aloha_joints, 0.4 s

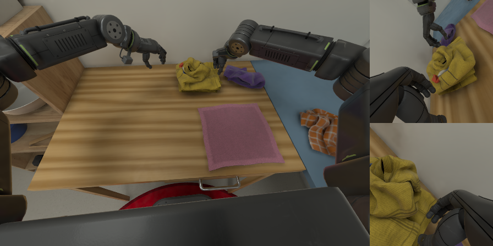R joints 93 44 -98 89 65 -56 49, 635 -201 869, 0 0 -100, 100 9 0, 28, tips 13 19 104, 17 60 105, 4 59 105, -11 60 102, -23 61 91. L joints 97 32 -101 78 110 -39 -34, 638 55 912, 24 -6 -97, -35 92 -15, 40, tips 12 -13 104, 18 -65 106, 4 -66 105, -10 -66 102, -23 -68 92. Torso joints 604. Base. Head -6 57. Camera 124 -7 1265, 53 -5 -84, -10 -100 0
[1.699, 0.553, -1.764, 1.360, 1.928, -0.673, -0.586, 0.50, 0.012, -0.013, 0.104, 0.018, -0.065, 0.106, 0.004, -0.066, 0.105, -0.010, -0.066, 0.102, -0.023, -0.068, 0.092, 1.625, 0.776, -1.716, 1.557, 1.138, -0.985, 0.851, 0.35, 0.013, 0.019, 0.104, 0.017, 0.060, 0.105, 0.004, 0.059, 0.105, -0.011, 0.060, 0.102, -0.023, 0.061, 0.091, 0.604, 0.000, 0.000, 0.000, -0.100, 1.000]

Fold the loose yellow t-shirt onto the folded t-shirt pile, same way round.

[1.699, 0.553, -1.764, 1.360, 1.928, -0.673, -0.586, 0.50, 0.012, -0.013, 0.104, 0.018, -0.065, 0.106, 0.004, -0.066, 0.105, -0.010, -0.066, 0.102, -0.023, -0.068, 0.092, 1.624, 0.768, -1.715, 1.560, 1.132, -0.990, 0.862, 0.35, 0.013, 0.019, 0.104, 0.017, 0.059, 0.105, 0.004, 0.060, 0.105, -0.011, 0.059, 0.102, -0.023, 0.061, 0.091, 0.604, 0.000, 0.000, 0.000, -0.100, 0.998]
